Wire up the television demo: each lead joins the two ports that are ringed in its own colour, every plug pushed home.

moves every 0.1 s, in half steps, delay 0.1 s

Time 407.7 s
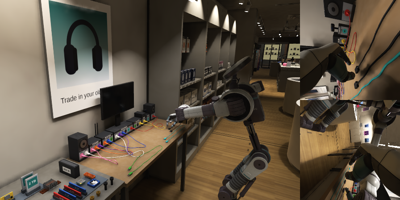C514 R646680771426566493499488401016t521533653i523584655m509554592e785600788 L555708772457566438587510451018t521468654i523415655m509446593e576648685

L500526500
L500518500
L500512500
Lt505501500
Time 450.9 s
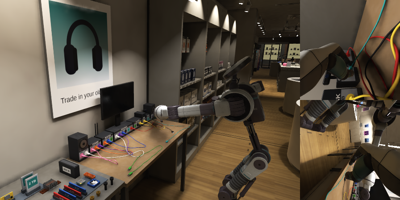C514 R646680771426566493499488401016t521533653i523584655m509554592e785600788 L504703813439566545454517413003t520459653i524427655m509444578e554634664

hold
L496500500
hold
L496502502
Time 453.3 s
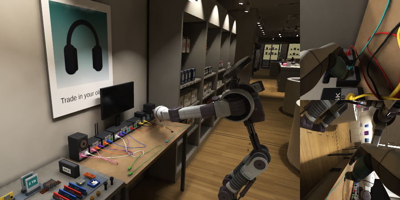C514 R647680771426566493499488401016t521533653i523584655m509554592e785600788 L502702814440566546453518413002t520459653i525428655m509444578e557640666

hold
L499502503
hold
hold
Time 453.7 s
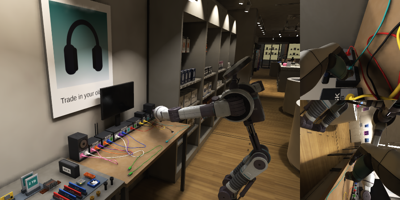C514 R646680771426566493499488401016t521533653i523584655m509554592e785600788 L502703815440566545454517413002t519459653i525428655m509444578e557639666

hold
hold
Lt504473491i503524490
L496498500t505470489i504527488
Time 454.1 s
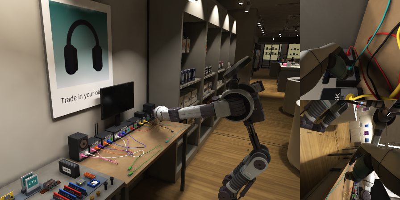C514 R646680771426566493499488401016t521533653i523584655m509554592e785600788 L502703814440566545454517413002t519459653i525428655m509444578e557639666

L495496498502500499500i505528488
L493496499507500497500
L492500501
L493502503492500506500
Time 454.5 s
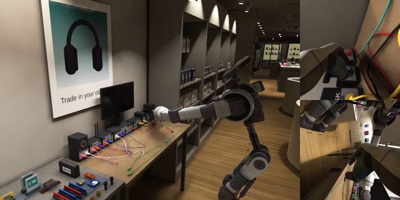C514 R647680771426566493499488401016t521533653i523584655m509554592e785600788 L502703814441566547454521414002t519458653i525428655m509444578e557641665

L493500505488498507500
L491498504502498499500
L488502503510500493500
L486504504498500501500e505494511
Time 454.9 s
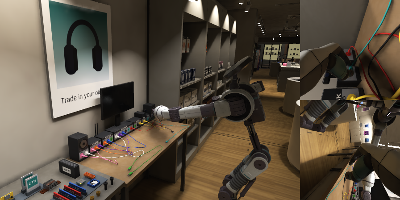C514 R647680771426566493499488401016t521533653i523584655m509554592e785600788 L502703815441566546454518413002t519459653i525428654m509444578e557639667

L487500506491500508500
R499502503 L498498501504500498500e501516493
Le504538485
hold
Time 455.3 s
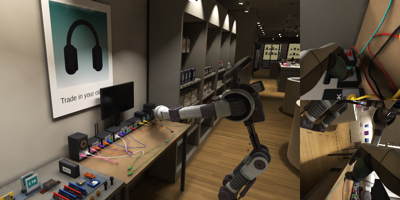C514 R647681771426566492499488401016t521533653i523584655m509554592e785600788 L502703814442567546454519414002t519458653i525428655m509444578e558642666

hold
hold
hold
hold
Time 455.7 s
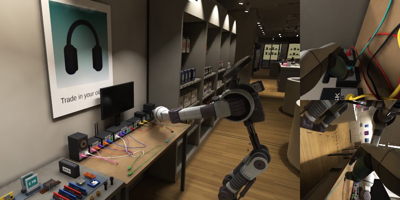C514 R647680771426566493499488401016t521533653i523584655m509554592e785600788 L502703815442567546453519414002t519459653i525429655m509444578e558642666

hold
L496500502
hold
L499500498499498503500t506471489
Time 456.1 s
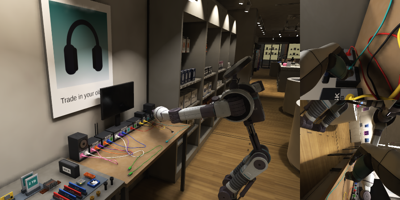C514 R646680771426566493499488401016t521533653i523584655m509554592e785600788 L502703815442567547453519414002t519459653i525429655m509444578e558642666

L502500495498498505500
Li505526488
Lt506476492i503522491
L500500500t506483495i503515495m500500499
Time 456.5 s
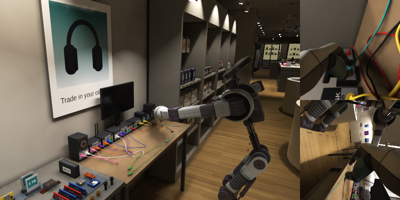C514 R646680771426567493499488401016t521533653i523584655m509554592e785600788 L502703814440565545454518413002t519459653i524428654m509444578e556638665

L496500502t505487496i502511496
L497500503
L494500502i502512496
R500500500 L494500502
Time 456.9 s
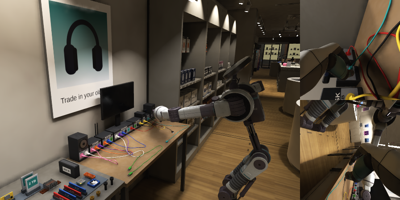C514 R646680771426566493499488401016t521533653i523584655m509554592e785600788 L502703814440566545454518413003t521459653i524427655m509444578e556639666

L493502503t502485496i502515495m500500501
L493500503t502482495i503518494
L493500503t501479493i503521492
L491500504t502476492i504523491
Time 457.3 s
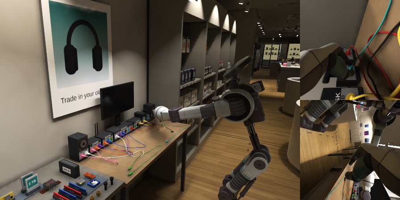C514 R647680771426566493499488401016t521533653i523584655m509554592e785600788 L502703815440566545454518413003t522459653i525428655m509444578e557640666

L491502504t502473490i504526489
Lt502472490i505527489
L498502501
hold
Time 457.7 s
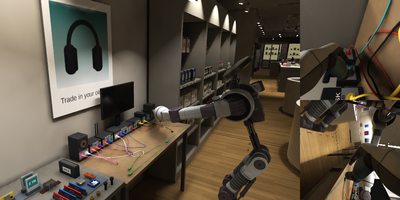C514 R647680771426566493499488401016t521533653i523584655m509554592e785600788 L502703815440566545454518413002t521459653i524428655m509444578e557640667

hold
hold
hold
hold
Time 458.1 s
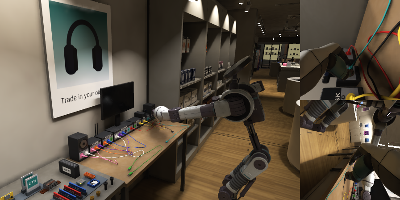C514 R647680771426566493499488401016t521533653i523584655m509554592e785600788 L502703815440566545454518413002t521459653i524428655m509444578e557640666

L497500499
L501500497
hold
hold
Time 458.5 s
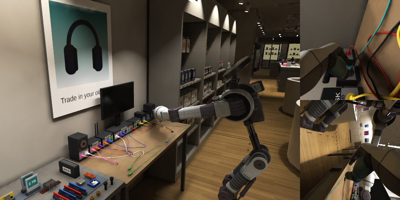C514 R646680771426566493499488401016t521533653i523584655m509554592e785600788 L502703814440566545454518413002t521458653i524428655m509444578e557639666

hold
L499500503
L501500506
hold
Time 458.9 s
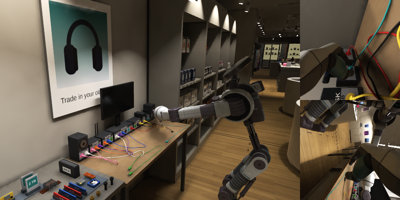C514 R646680771426566493499488401016t521533653i523584655m509554592e785600788 L502703815440566545454518413002t521458653i524428655m509444578e557639666

Lt502473490i505527488
hold
hold
L500500504t503462484i506537481
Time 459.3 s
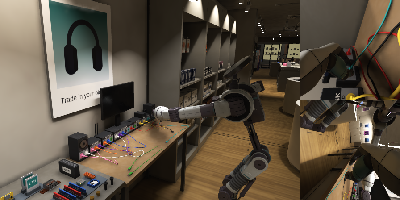C514 R646680771426566493499488401016t521533653i523584655m509554592e785600788 L502703815440566545454518413002t521459653i526428655m509444579e557639666

L496500506t504460482i506539479
L492500508500502500500
L490498507500506500500t504459481
L490500507
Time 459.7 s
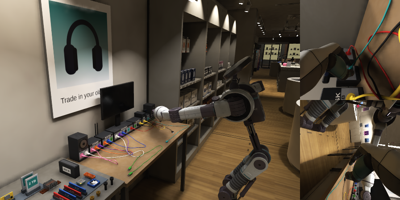C514 R647680771426566493499488401016t521533653i523584655m509554592e785600788 L501702815441566546453517414002t521458653i525429655m509444579e558642667

L490504511500500500500t506459481
L490504513500494500500
L489502516501490502500
L489500514501494502500
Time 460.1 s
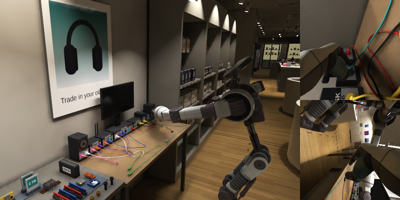C514 R647680771426566493499488401016t521533653i523584655m509554592e785600788 L501703815440566544455517413002t522458653i525428655m509444579e559641668

L484498509501502502500
L482500508500508500500
L481500506502510499500
L482504508
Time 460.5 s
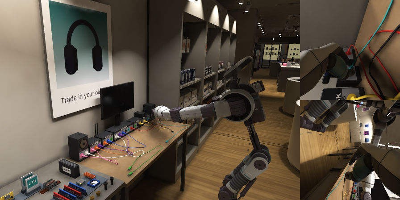C514 R647680771426566493499488401016t521533653i523584655m509554592e785600788 L501702816441567545453516413002t524458653i526428655m509444579e560641669

L481506511503498501500
L481504512503492501500
L482502514503490501500e505482515
L480502515e507490517
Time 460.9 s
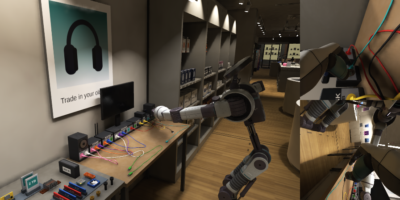C514 R647680771425566493499488401016t521533653i523584655m509554592e785600788 L501703816439567543456517412002t524458653i526429655m509444579e560640670

L477500512501502502500e514514513
L486504508502510499500e518532507
L486500502503510501500e519528509
L485504505503506501500e521522513
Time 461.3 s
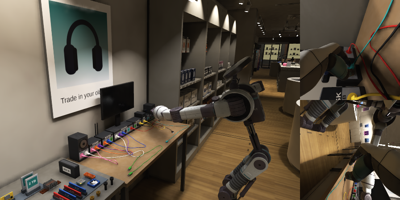C514 R647680771426566493499488401016t521533653i523584655m509554592e785600788 L499702817441567545453517414002t525459653i525429654m509444579e562642672

L486506508503500501500
L487506510503494501500
L486506513501490502500
L483504512
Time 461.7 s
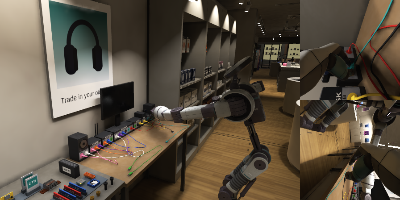C514 R647680771426566493499488401016t521533653i523584655m509554592e785600788 L499702817440566544455517412002t524459653i525429654m509444579e562642672

L481502511501502502500
L478502510503508501500
L495508504500500500500
hold
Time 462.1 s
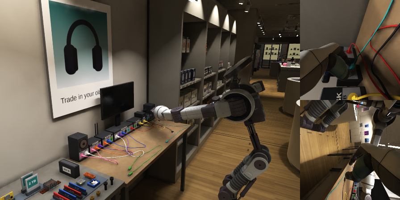C514 R647680770425566493499488401016t521533653i523584655m509554592e785600788 L499702817440567544454517413002t525459653i526429654m509444579e563642673

hold
hold
hold
hold
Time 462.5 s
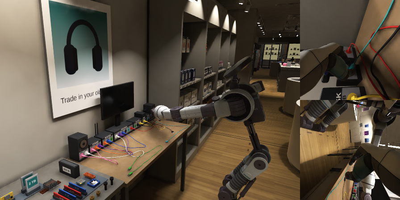C514 R647680771426566493499488401016t521533653i523584655m509554592e785600788 L499702817439567543456516412002t524459653i525429654m509444579e561640672

L497506503
L503506501
L503506501
hold
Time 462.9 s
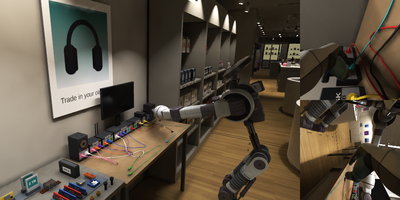C514 R647680771426566493499488401016t521533653i523584655m509554592e785600788 L499703817439567543456516412002t522459653i525429654m509444579e560640671

hold
hold
hold
L499502503t505460483i506536482
L496500502t504464486i505532485
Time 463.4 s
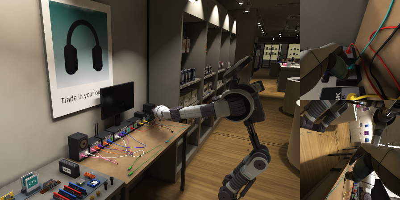C514 R647680771426566493499488401016t521533653i523584655m509554592e785600788 L499703817439566543456516412002t522459653i525429654m509444579e560640671

L494498502t504468488i505529487
L494498502t503470489i504527488
Lt503471490i504525489
L494500501500500500500t503472490i505524490
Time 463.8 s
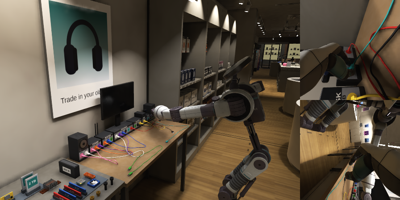C514 R647680771426566493499488401016t521533653i523584655m509554592e785600788 L499702817439567543455516412003t523459653i524429654m509444579e560640671

Lt503473490i504523490
Lt502474491i502523490
hold
hold
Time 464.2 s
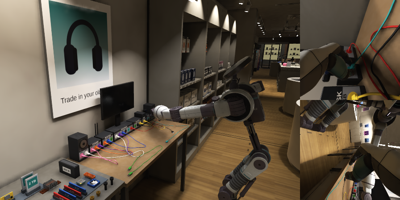C514 R647680771426566493499488401016t521533653i523584655m509554592e785600788 L499702816440567543456516412003t523459653i526428655m509444579e560640671

L493498505t503475491i502522491
L489496505
L489496505
Li504521492
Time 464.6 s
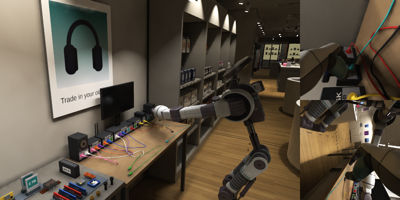C514 R647680771426566493499488401016t521533653i523584655m509554592e785600788 L499702817440567543455516412003t523460653i524429654m509444579e561640672

hold
hold
L496500500t500487496i501511496
L502500495t499500500i499500500
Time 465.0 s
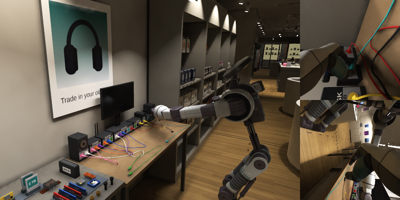C514 R647680771426566493499488401016t521533653i523584655m509554592e785600788 L499702816440567543455516412003t524460653i526428655m509444579e560639671

L502500495t500501500i499500500
L503500497t500501500i499500500
L510502493495502504500t500501500
L519506488491504508500t500501500i499500499e481464491
